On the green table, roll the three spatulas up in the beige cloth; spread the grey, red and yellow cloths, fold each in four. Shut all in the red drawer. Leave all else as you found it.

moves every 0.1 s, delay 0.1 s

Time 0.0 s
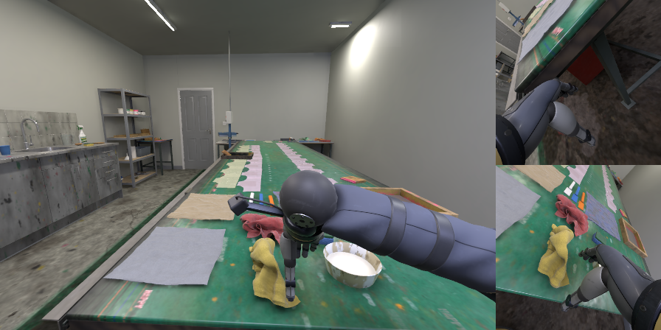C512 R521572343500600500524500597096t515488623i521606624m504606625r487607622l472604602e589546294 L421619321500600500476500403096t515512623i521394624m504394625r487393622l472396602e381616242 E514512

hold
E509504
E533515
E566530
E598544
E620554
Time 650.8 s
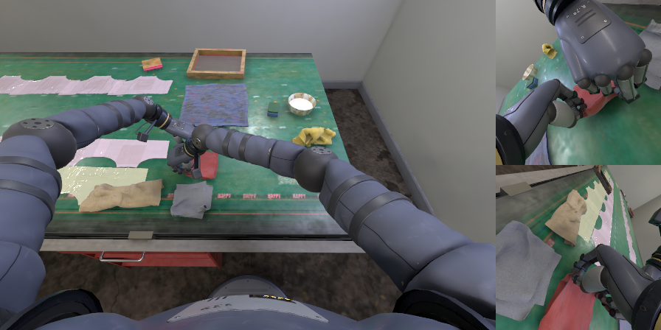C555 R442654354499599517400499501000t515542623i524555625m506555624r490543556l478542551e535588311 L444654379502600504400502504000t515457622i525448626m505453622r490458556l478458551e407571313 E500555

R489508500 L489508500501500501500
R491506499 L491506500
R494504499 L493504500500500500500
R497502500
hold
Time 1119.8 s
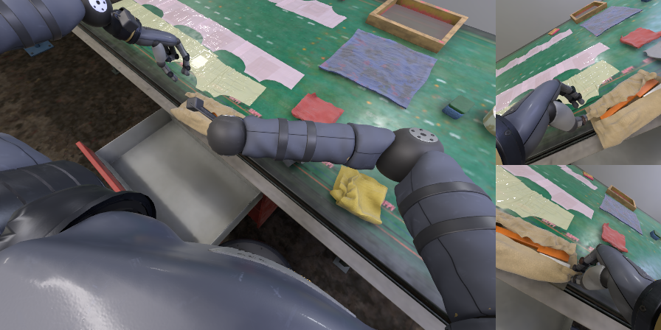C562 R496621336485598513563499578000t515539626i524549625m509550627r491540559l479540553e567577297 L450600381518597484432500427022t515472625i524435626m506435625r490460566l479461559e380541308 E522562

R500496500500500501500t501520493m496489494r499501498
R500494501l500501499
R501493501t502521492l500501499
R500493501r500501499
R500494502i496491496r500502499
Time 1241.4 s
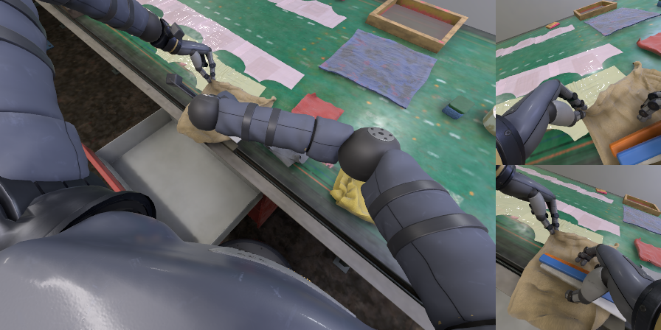C562 R476621361470591527559495581064t515507624i524586625m506586626r490540566l479539560e551578298 L468618399528593475435499424000t515461625i525452625m508450626r490457556l478458551e421523336 E522562

R501499500t500508500i500492500m500492500
R501499501t500512500i500487500m500488500
R501499501t500512500i500488500m500488500
Rt500511500i500490500m500492500
Rt500497500i500495500m500500499
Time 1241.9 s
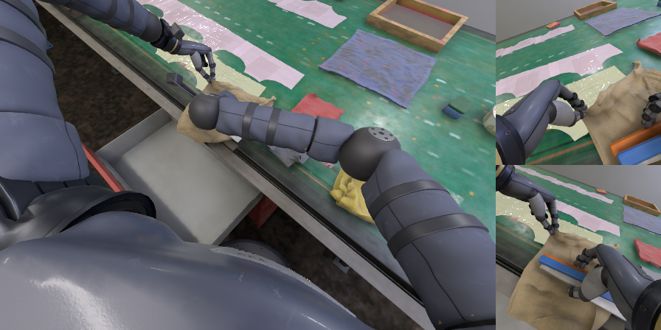C562 R476621361470591527559495581042t515518625i524573625m506575626r490540566l479539560e551577298 L468618399528593475435499424000t515461625i525452625m508450626r490457556l478458551e421523336 E522562

Rt500500499i499499500m500498499
Rt500506499i499499500m500496499r500500498l500500499
Rt501513498i499497499m500494499r500500497l500500497
Rr500500497l501500497
Rt501512498i499494498m500492498r500500497
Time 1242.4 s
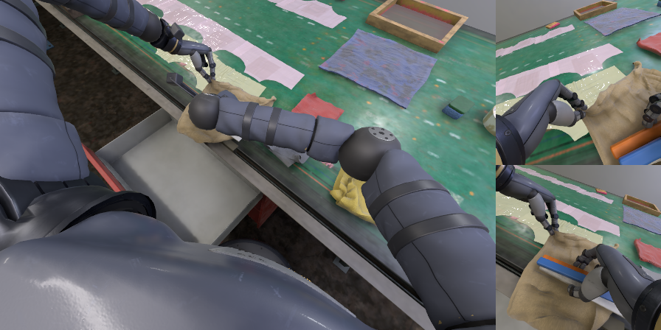C562 R476621361470591527559495581039t515519624i524572625m507573625r490540563l479539557e551577298 L468618399528593475435499424000t515461625i525452625m508450626r490457556l478458551e421523336 E522562

Ri499493499r500500497l501501498
Rr500500497l500500498
Ri500494499r500500497l500500498
R501497500500499500500r500500497l500500498
R501494500501498500500l500501498
R503494502501497500500m499493498r500501498l500501498
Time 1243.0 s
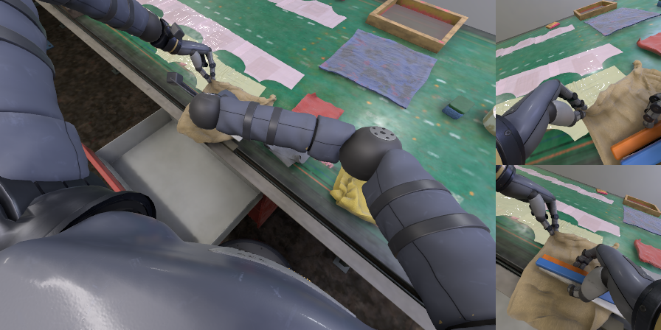C562 R476620361469591527558495581039t515518624i524571625m507573625r491540559l479540554e552577298 L468618399528593475435499424000t515461625i525452625m508450626r490457556l478458551e421523336 E522562

R504496505500496500500i499495499l500501498
R506498508500495500500
R507500510500494500500r499501499l500501499
R508500512500493500500
R508499513500493500500r499501499
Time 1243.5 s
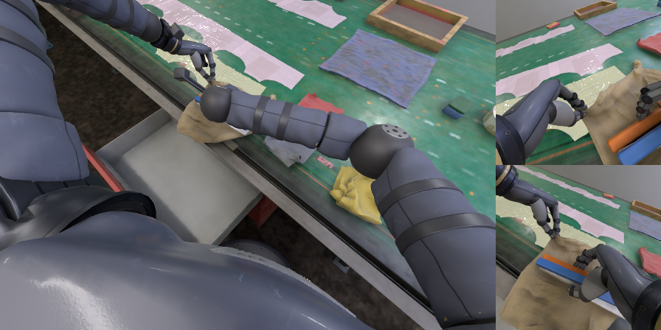C562 R479619365467591524550495587039t515518624i523571625m506573625r490541557l478541551e556576298 L468618399528593475435499424000t515461625i525452625m508450626r490457556l478458551e421523336 E522562

R508499512500494500500i500495499r500502499
R506499510500494500500e508495501
R505499507500496500500e506495501
R503501504500498500500e503498500
R501503501
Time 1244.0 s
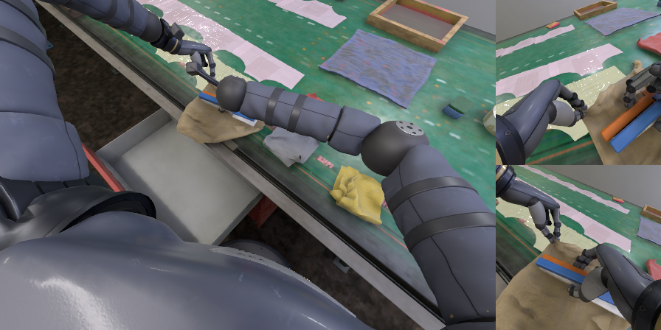C562 R482619371465591521541495591039t515518624i524571625m506573625r490543556l478542551e560574299 L468618399528593475435499424000t515461625i525452625m508450626r490457556l478458551e421523336 E522562

R500505499
R500503499t500512498
R500501500
hold
Rt500511498
